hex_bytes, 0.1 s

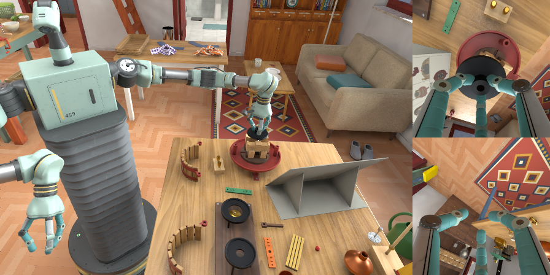R -447 724 403, 3 80 -60, 98 9 17, 40, tips 0 -34 146, 20 11 147, -23 14 146. L 263 699 977, 1 100 0, -82 0 57, 24, tips 0 19 146, 18 -11 146, -17 -10 146. Base. Camera 940, 2 61 79, 100 -3 0

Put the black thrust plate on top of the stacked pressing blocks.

800800800800800800B7880080080080080080080080080079C829831800800800EE4800800800800800800800800800800800800
